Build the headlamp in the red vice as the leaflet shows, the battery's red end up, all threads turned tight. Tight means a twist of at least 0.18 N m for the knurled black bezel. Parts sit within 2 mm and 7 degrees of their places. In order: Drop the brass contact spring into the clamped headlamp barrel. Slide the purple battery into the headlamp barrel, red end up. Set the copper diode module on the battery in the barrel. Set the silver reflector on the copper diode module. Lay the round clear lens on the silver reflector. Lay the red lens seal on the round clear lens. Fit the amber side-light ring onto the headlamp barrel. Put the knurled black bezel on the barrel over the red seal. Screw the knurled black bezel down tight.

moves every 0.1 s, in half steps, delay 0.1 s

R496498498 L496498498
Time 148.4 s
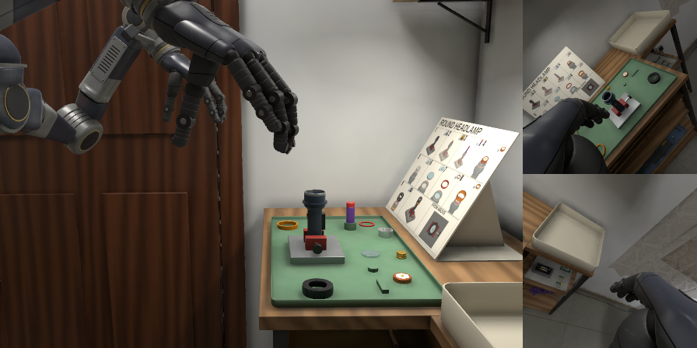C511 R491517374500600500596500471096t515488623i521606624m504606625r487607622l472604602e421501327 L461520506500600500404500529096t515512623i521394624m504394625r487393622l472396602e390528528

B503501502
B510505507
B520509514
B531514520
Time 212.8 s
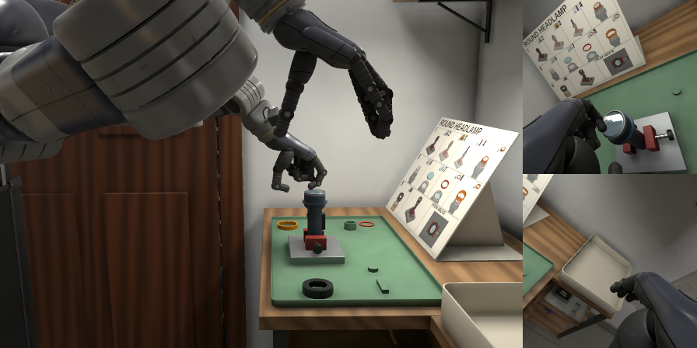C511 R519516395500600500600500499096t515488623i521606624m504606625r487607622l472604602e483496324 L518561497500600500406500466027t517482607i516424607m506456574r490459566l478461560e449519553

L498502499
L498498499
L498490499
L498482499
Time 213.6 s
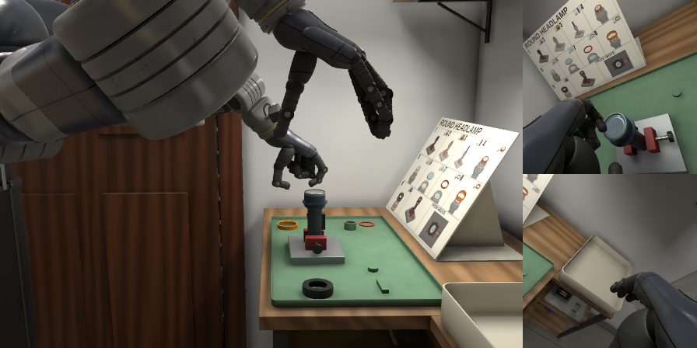C511 R519516395500600500600500499096t515488623i521606624m504606625r487607622l472604602e483496324 L518559496500600500406500466027t517482607i516425607m506456574r490459566l478461560e450519553

L525488532500506500500t501487499i501512500
L541492551500508500500
L553502564500510500500t501492500i501510500e479502503
L560514571501512498500e482506503
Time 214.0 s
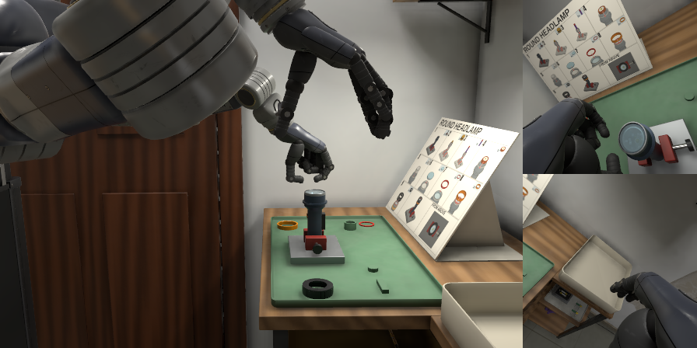C511 R519516395500600500600500499096t515488623i521606624m504606625r487607622l472604602e483496324 L525558505499600500405499470010t517471606i518435607m506456574r490459566l478461560e447519554

L560524571501512498500t500496500e489514501
L559532569498512499500t499505499i500502499e497520497
L557538568498512499500t500502500i500501500e503518497
L556542567501512498500t500502500
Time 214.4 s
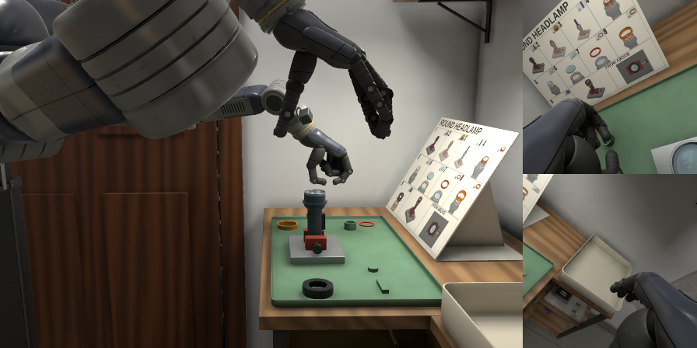C511 R519516395500600500600500499096t515488623i521606624m504606625r487607622l472604602e483496324 L539563520499600499402499479008t517470606i518439607m507456574r490459566l478461560e444521554

L554546566501512498500t500497499i500502499m500500499r500500499l500500499
L554550563501512498500t500496500i500500501m499500500r500501501l501500500
L553554561501512498500t500499500i500502500r500501500
L552554559501512498500t500498501i500499501m500500501r500500501
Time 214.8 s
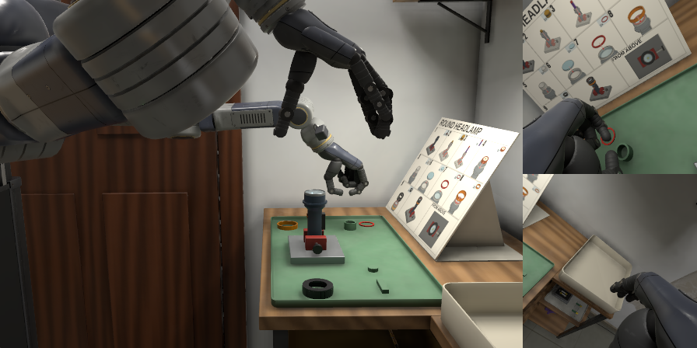C511 R519516395500600500600500499096t515488623i521606624m504606625r487607622l472604602e483496324 L551574535499600500401499488005t517468606i518440608m506456574r490460566l479461559e448526552

L548552555501510498500t500499500i500502499m501500500r500500499
L534542540501508498500i500499500m500500501r499500500
L523530525500506500500t500499500
L511516512
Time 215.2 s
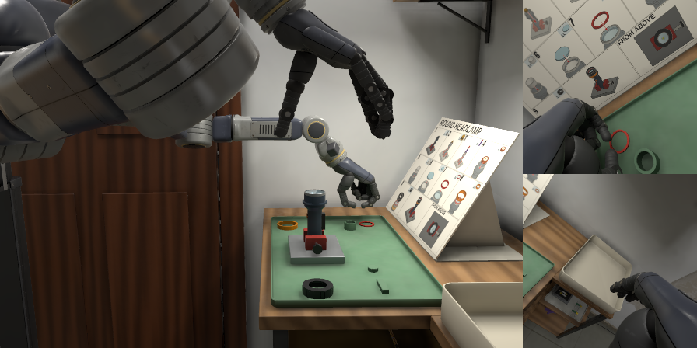C511 R519516395500600500600500499096t515488623i521606624m504606625r487607622l472604602e483496324 L560585546499600500400499495004t517467606i518440608m506457574r490460566l479461560e456531549

Le507498498
hold
hold
hold
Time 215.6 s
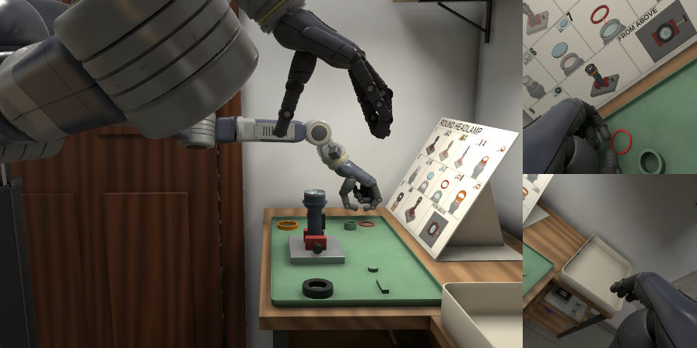C511 R519516395500600500600500499096t515488623i521606624m504606625r487607622l472604602e483496324 L561586547499600500400499496004t517467606i518439608m506456575r490460566l479461560e457531548

hold
L498496496
hold
hold
L498498499
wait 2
L498512499
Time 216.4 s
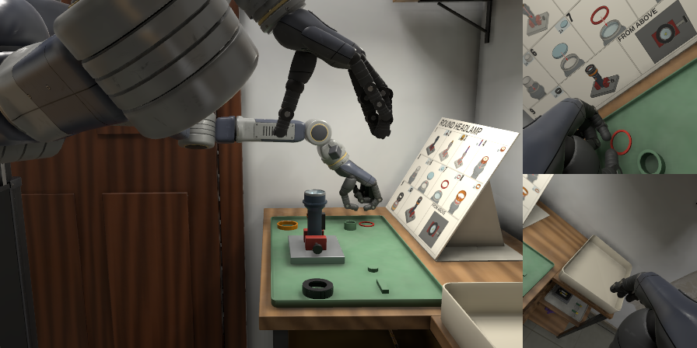C511 R519516395500600500600500499096t515488623i521606624m504606625r487607622l472604602e483496324 L561586547499600500400499496004t517467606i518439608m506456575r490460566l479461560e457531548

L498526499
L498536499501502498500
L497536497
L497526497
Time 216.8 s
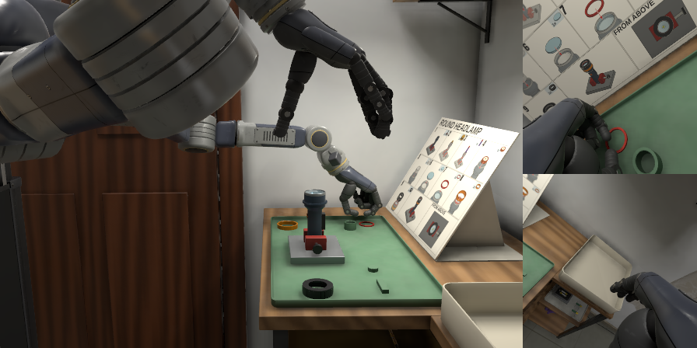C511 R519516395500600500600500499096t515488623i521606624m504606625r487607622l472604602e483496324 L561591547500600500400500497004t517467606i518439608m506456575r490460566l479461560e457534547

L498516499
L498506499
hold
hold
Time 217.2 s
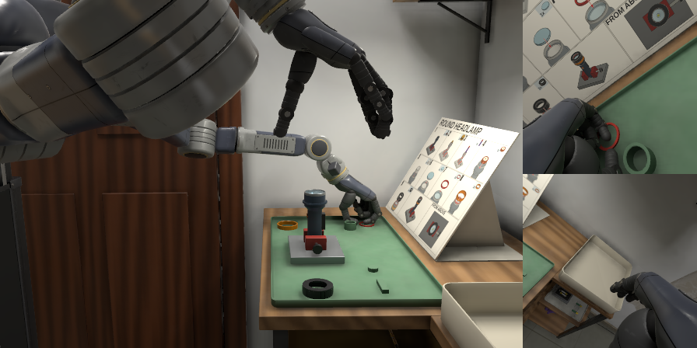C511 R519516395500600500600500499096t515488623i521606624m504606625r487607622l472604602e483496324 L561595547500600500400500497004t517467606i518439608m506456575r490460566l479461560e458537546

Lt500496500i500504500
Li500505500
Lt500496500
Li501505500
Li501505500
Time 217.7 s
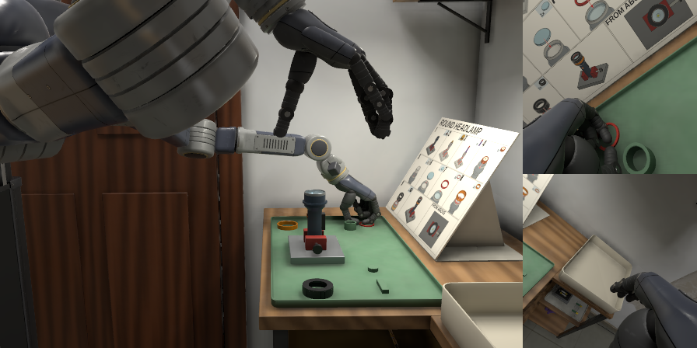C511 R519516395500600500600500499096t515488623i521606624m504606625r487607622l472604602e483496324 L561595547500600500400500497000t517463606i518443608m506457575r490460566l479461560e457537546

Lt500499500i501505500
Lt500497500
Lt500496500
Lt500499499i500502499
